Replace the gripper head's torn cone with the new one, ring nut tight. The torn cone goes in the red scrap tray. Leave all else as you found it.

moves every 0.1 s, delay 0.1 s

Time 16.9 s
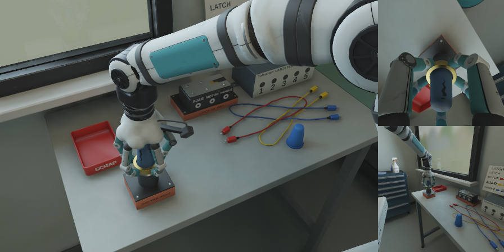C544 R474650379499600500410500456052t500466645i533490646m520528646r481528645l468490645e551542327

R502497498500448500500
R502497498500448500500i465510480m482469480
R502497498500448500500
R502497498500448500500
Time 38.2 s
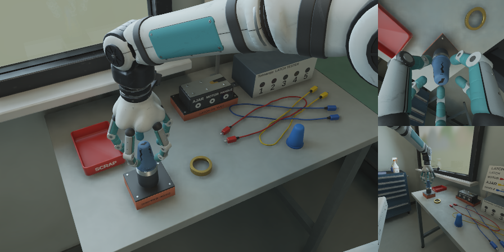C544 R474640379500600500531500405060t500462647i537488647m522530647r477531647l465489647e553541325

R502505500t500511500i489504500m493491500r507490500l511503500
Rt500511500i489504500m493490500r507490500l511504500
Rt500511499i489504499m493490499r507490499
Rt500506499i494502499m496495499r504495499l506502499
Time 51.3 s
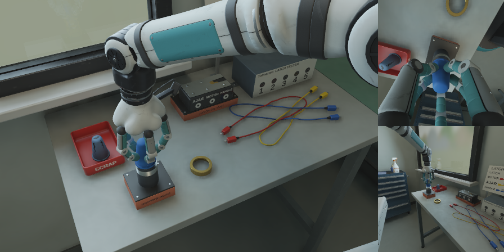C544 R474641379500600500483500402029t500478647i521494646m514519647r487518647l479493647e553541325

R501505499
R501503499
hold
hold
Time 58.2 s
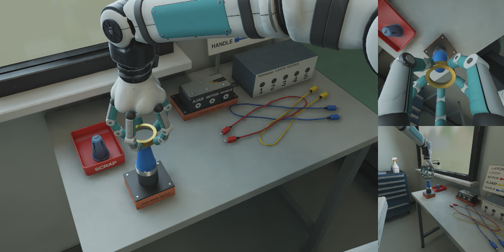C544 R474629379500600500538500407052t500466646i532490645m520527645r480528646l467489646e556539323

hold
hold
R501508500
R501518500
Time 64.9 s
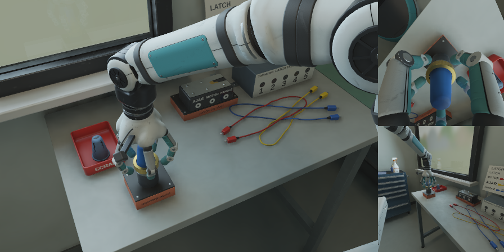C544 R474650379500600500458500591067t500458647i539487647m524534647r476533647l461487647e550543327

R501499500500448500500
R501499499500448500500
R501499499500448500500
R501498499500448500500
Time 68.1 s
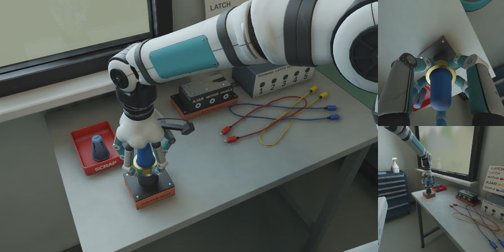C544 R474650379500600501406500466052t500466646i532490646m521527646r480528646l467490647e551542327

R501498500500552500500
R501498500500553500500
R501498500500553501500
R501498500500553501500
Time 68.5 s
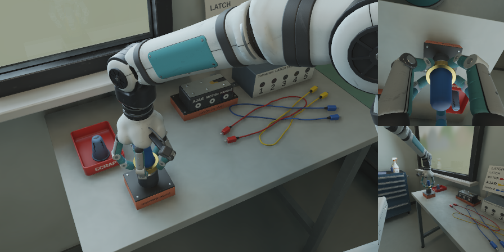C544 R474650379501600500410500543052t500466646i532490646m521527646r480528646l467490646e550543327

R501498500500553500500
R501498500500552500500m478473481r519471481l535509480
R502498500500552500500
R502498500500553500500
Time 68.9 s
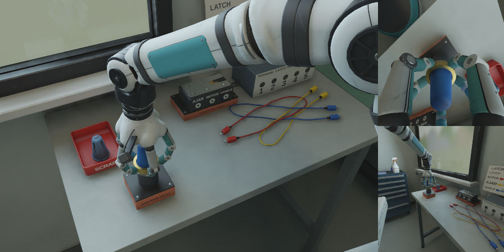C544 R474650379501600500466500594052t500466646i532490646m520527646r480528646l467490647e550543327

R502498499500553500500
R502498499500553500500
R502498499500553500500
R502498499501553500500
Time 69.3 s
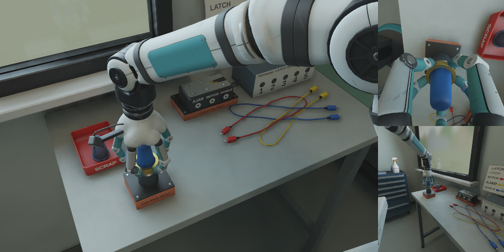C544 R474650379501600499544500590052t500466646i532490646m520527646r480528646l467490647e550543327

R502498499501552500500
R502499499500552500500
R502499499500553500500
R502498499500552500500
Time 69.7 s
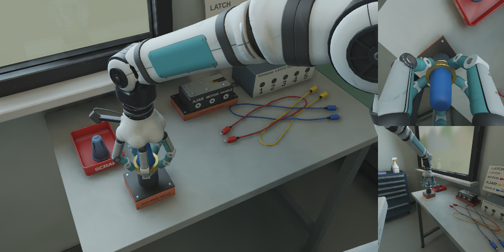C544 R474650379500600499595500533052t500466646i532490646m520527646r480528646l467490646e550543327

R502498499500535500500
R502498499500514500500
Ri467509482
hold
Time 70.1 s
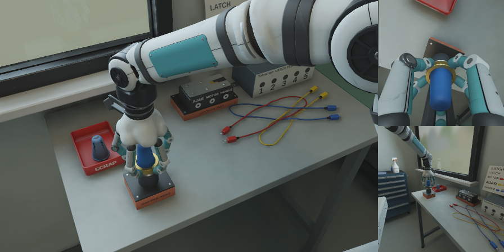C544 R474650379500600499600500491052t500466646i532490646m520527646r480528646l467490647e550543327

Rt500522490i471507485m481477485r517475485l531509484
Rt500509497i487503495m491490495r508489495l514504495
R501498499500498500500t500499500i500501500m500500501r500500501l500500501
Ri501500500m500501500r500501500l499500500
R501499499500498500500
R501500499500498500500t500500499m500500499r500500499l500500499
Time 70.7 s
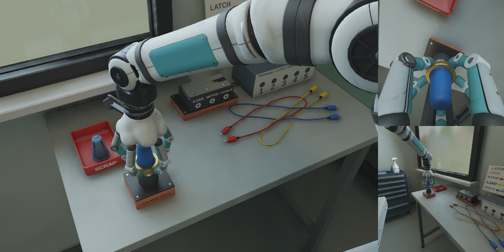C544 R474650379500600499600500493056t500464647i535490647m521529647r479529647l465489647e550543327

R502499499500498500500t500499499i501499499m501501499r499501499l499500499
R502499499500495500500t500495500i505498500m503504500r497504500l494498500
R501499499500490500500t500494500i505497500m504504500r497505500l494498500
R501499500500476500500i504498500m502503500r498503500l496499500
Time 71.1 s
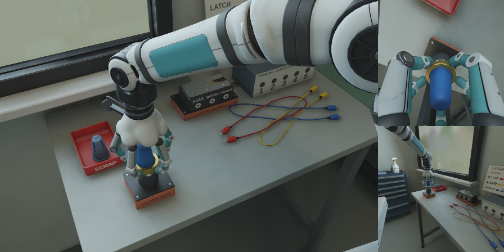C544 R474650379500600499600500499062t500461646i537489646m523532646r477531646l462488647e550543327

R501499500500459500500t500499500i501499500l499500500
R501499499500450500500
R501498499500449501500
R502498499500449501500
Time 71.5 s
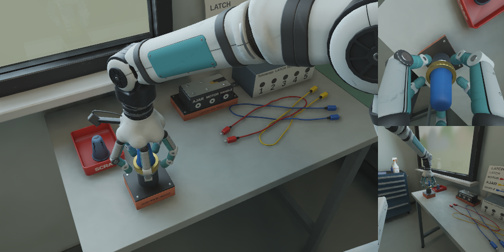C544 R474650379501600499582500557067t500458646i540487646m524534646r476533646l460487647e550543327

R502499500500448500500
R501499500500448500500
R501499499500448500500
R501499499500449500500
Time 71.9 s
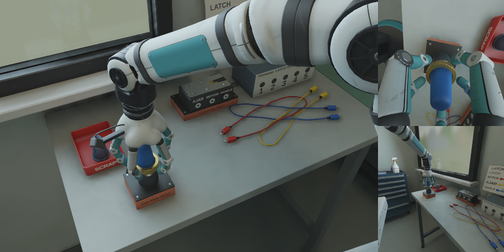C544 R474650379501600500519500598067t500458646i540487646m524534646r476533646l460487647e550543327

R501499499500449500500
R501499500500448500500
R502499500500448500500
R502499499500449500500
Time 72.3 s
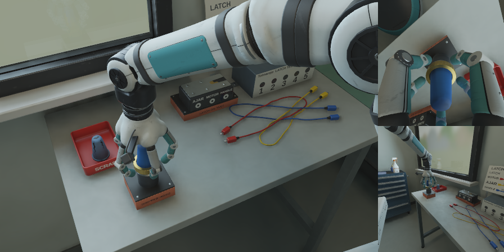C544 R474650379501600500445500583067t500458646i540487646m524534646r476533646l460487647e550543327

R501498499500449500500
R501498499500448500500
R501499500500448500500
R501499500500448500500
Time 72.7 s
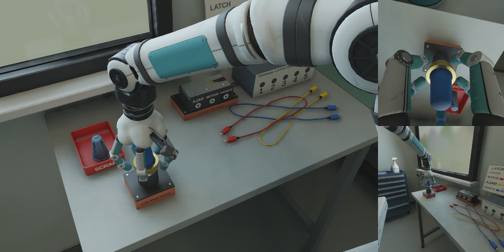C544 R474650379500600500402500521067t500458646i540487646m524534646r476533646l460487647e550543327

R501499500500448500500
R501499499500449500500
R502499499500449500500
R502499499500448500500
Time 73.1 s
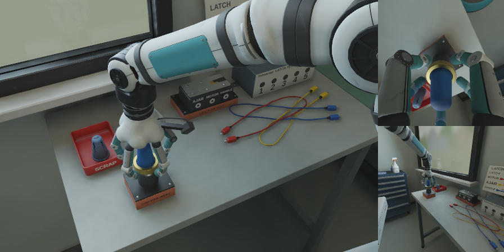C544 R474650379500600500415500447067t500458646i540487646m524534646r476533646l460487647e550543327

R501499499500448500500
R501499499500449500500
R501499500500449501500
R501498500500448501500
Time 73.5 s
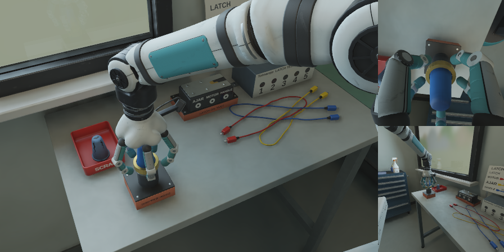C544 R474650379500600500477500403067t500458646i540487646m524534646r476533646l460487647e551543327

R501498499500462500500
R501499499500483500500
R501499499500496500500
R502499500
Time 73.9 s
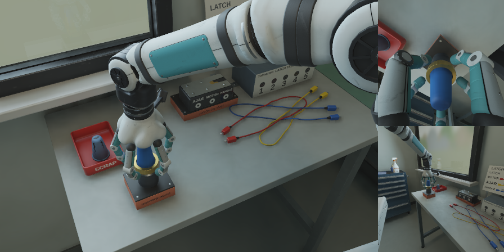C544 R474650379500600500521500402067t500458646i540487646m524534646r476533646l460487647e551543327

Rt500499500l501500499
Rt500503500i497501500m498497500r502498500l504501499
R501499499500501500500t500506500i494502500m496495500r504495500l507502500
Rt500510500i491503500m495492500r506492500l509503500
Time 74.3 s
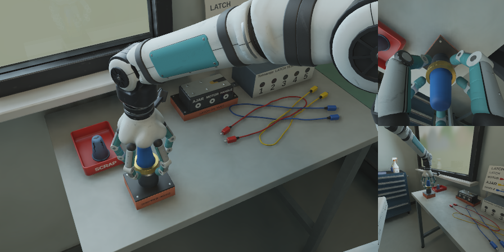C544 R474650379500600500521500402064t500460646i538488646m523532646r476533646l462488646e551543327

R501499499500501500500t500503499i495502499m497496499r503496499l504501499
R501499499500502500500t500511496i483506493m490485493r510486493l517505493
R501499499500504500500t500521490i470510484m482475484r518475484l530509484
R501498500500517500500t500526487i465512479m478471479r521471479l535511479
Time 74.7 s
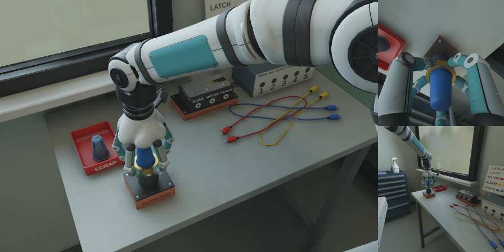C544 R474650379500600500519500402053t500465646i533489646m521528646r480528646l467489646e550543327

R501498500500536501500i466512480m478472480r520471481l534511480
R501498499501549501500t500524488
R501497499500552500500
R501497499500553500500
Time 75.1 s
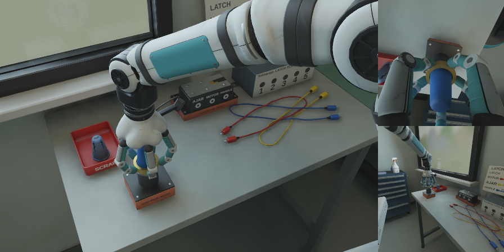C544 R474650379500600500464500407052t500466645i532489645m520527645r480528645l467490645e551542327

R501498499500553500500
R501498499500553500500
R501497500500553500500
R501498500500552500500
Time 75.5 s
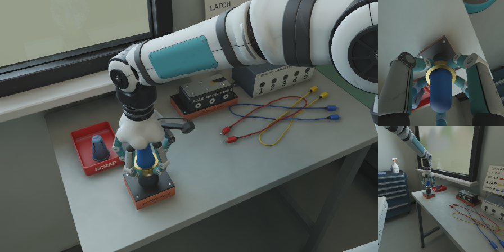C544 R474650379500600500408500460052t500466645i532489645m520527645r480528645l467490645e550543327

R501498500501552500500
R501498500501553500500
R501498500500553500500
R501498500500553501500
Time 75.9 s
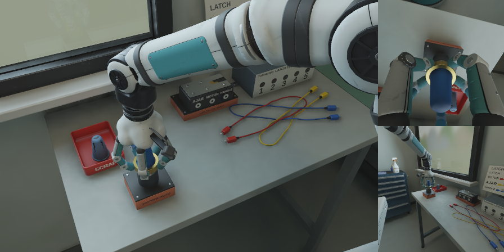C544 R474650379501600500407500537052t500466645i532489645m520527645r480528645l467490645e550543327

R502498500500553500500
R502498499500552500500
R501498499500552500500i467513480m478473481r519471481l534510481
R502498499500553500500
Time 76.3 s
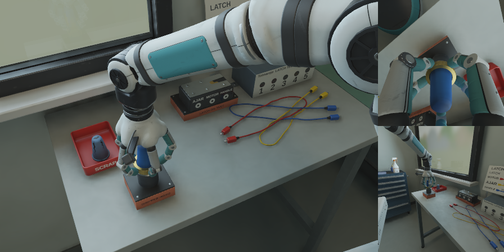C544 R474650379500600500461500592052t500466645i532489645m520527645r480528645l468490645e550543327

R502498500500553500500
R502498500500553500500
R502498499500553500500
R502498499500553500500
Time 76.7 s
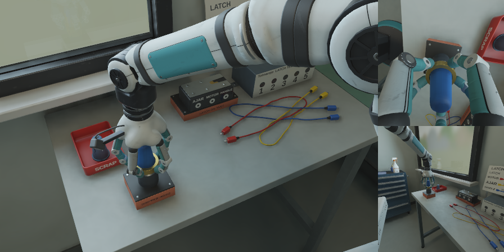C544 R474650379500600500538500592052t500466645i532489645m520528645r480527645l468489645e550543327

R502498499500552500500
R502498499500552500500
R502498499500553500500
R502498499500553500500
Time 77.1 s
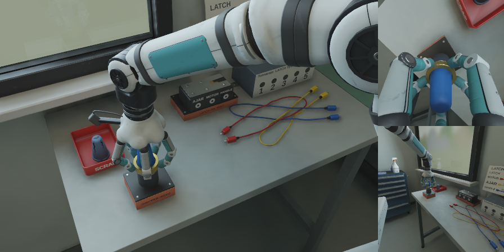C544 R474650379500600500592500538052t500466645i532489645m520528645r480527645l468489645e550543327

R502498499500543500500
R502498499500522500500
hold
hold
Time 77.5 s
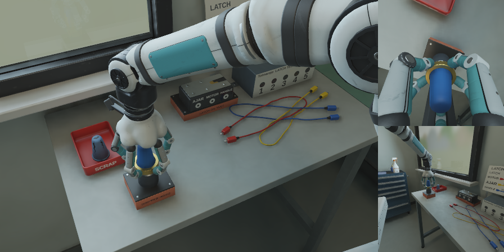C544 R474650379500600500599500489052t500466645i532489645m519528645r480527645l468489645e550543327

Rt500520491i473510486m482477486r517476486l528510486
Rt500508497i489504496m493491496r507490496l511504496
R501498499500498500500t500499500i500500501m500500501r500500501l501500500
R501498499500497500500i501500500m500501500r500501500l500499500
Rl500500499
R501499499500497500500t500500499i500500499m500500499r500500499l500500499
